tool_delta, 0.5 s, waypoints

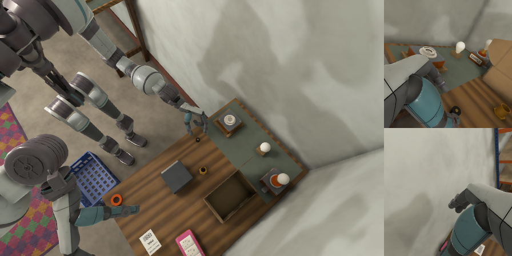R -174 544 -67, 76 62 -21, -42 21 -88, 119, tips 21 -14 152, 30 130 154, 6 130 155. L 30 1038 385, 16 57 -80, -98 -1 -21, 33, tips 22 -21 153, 22 -95 155, 8 -54 93. Base. Camera 1083, 0 93 36, 100 0 0

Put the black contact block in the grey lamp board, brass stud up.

R500500500t500500500 L497505520501498500489t500492500i501507500m500500500 B500500500
